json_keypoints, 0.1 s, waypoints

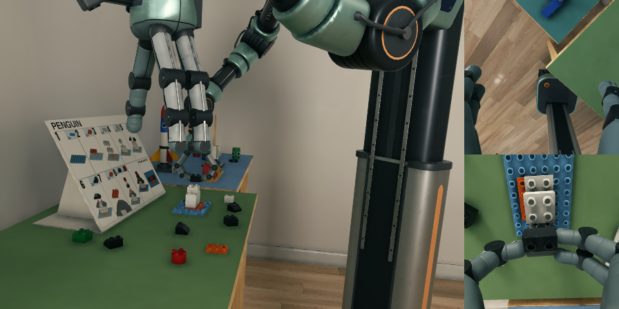R 195 -489 82, 0 0 -100, 78 -63 0, 26, tips 0 -23 129, 12 20 130, -12 20 130. L 593 189 315, 0 0 -100, 0 -100 0, 126, tips 0 75 145, 12 -74 147, -12 -74 147. Base. Camera 739 558 349, -53 -83 -15, -84 53 6
{"right": {"points": [195.0, -489.4, 202.3, 176.8, -475.1, 82.4, 212.5, -503.7, 82.3], "thumb": [0.0, -22.8, 128.8], "index": [11.5, 20.1, 130.2], "middle": [-11.5, 20.1, 130.2]}, "left": {"points": [593.3, 188.8, 434.6, 593.1, 115.8, 314.5, 593.0, 261.9, 314.7], "thumb": [0.0, 75.2, 145.4], "index": [11.5, -74.1, 146.5], "middle": [-11.5, -74.1, 146.5]}, "base": [0.0, 0.0, 0.000]}

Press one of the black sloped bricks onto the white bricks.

{"right": {"points": [195.4, -490.4, 189.3, 183.7, -480.9, 69.2, 208.0, -500.7, 69.4], "thumb": [0.0, -9.8, 122.4], "index": [11.5, 8.7, 125.6], "middle": [-11.5, 9.6, 125.8]}, "left": {"points": [594.0, 188.5, 434.4, 593.7, 115.6, 314.4, 593.7, 261.7, 314.5]}, "base": [0.7, 0.0, 0.000]}
